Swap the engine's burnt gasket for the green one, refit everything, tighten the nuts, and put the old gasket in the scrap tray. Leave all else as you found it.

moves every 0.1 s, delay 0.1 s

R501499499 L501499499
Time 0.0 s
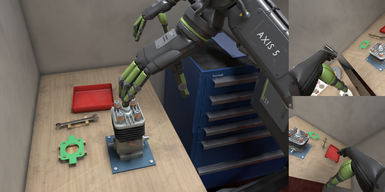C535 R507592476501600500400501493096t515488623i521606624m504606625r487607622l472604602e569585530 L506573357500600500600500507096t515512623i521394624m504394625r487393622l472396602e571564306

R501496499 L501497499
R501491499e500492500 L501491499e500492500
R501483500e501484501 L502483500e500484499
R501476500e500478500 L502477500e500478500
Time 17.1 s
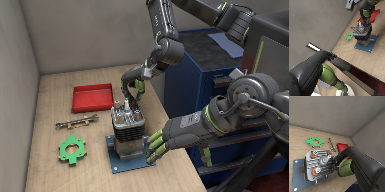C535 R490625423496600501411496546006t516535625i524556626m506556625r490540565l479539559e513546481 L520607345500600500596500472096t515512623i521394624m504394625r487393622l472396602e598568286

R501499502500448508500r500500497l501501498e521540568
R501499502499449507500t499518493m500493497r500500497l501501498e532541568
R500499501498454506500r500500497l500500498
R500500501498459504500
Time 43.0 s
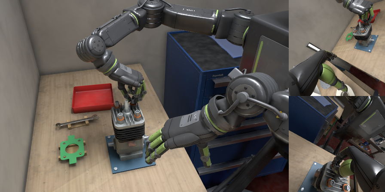C535 R489624423502600499598498520004t516536624i524553625m506557625r489543556l478542551e505569476 L519607346501600500596500472096t515512623i521394624m504394625r487393622l472396602e598568286

R502498499500490501500
hold
hold
Ri499499500m500491496
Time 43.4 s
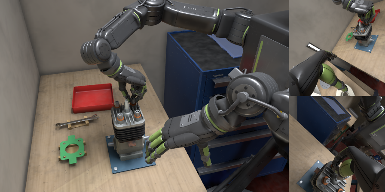C535 R489624423500600499591501541003t515536624i524552624m506557625r489543556l478542551e505565473 L519607346501600500596500472096t515512623i521394624m504394625r487393622l472396602e598568286

R502499499500501500500t498505498i500499500m500496498
R502499499500502500500t500499500i500500499m500501500
Rt500498500i500502500m500502500
R502499499500504499500t500496500i500505500m500504500
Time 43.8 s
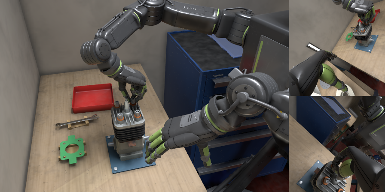C535 R489624423500600499592501540005t515535624i524552625m506558625r489543556l478542551e505565473 L519607346501600500596500472096t515512623i521394624m504394625r487393622l472396602e598568286

R501498499500513498500
R501499499500525497500m500503500
R501499501500538495500t500501500e503503518
R500499502500549494500t500501500
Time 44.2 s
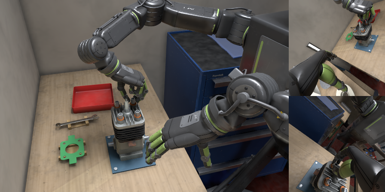C535 R489624423502600499596499526013t515532624i524558625m506561625r489543556l478542551e505567475 L519607346500600500596500472096t515512623i521394624m504394625r487393622l472396602e598568286

R500499502499554493500
R500500502497555493500e517506548
R501500503495555494500
R502499502495555496500
